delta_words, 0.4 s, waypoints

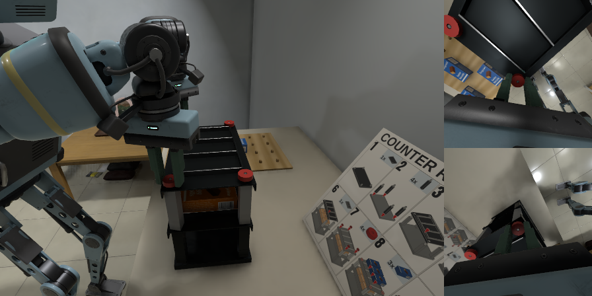R -98 245 340, 1 100 0, -97 1 24, 25. L -120 244 583, 0 100 0, -82 0 -58, 26. Base. Camera 1307, -1 48 88, 100 2 0

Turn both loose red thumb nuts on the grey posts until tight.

R ccw 22 close 25 L right 0 ccw 24 close 26
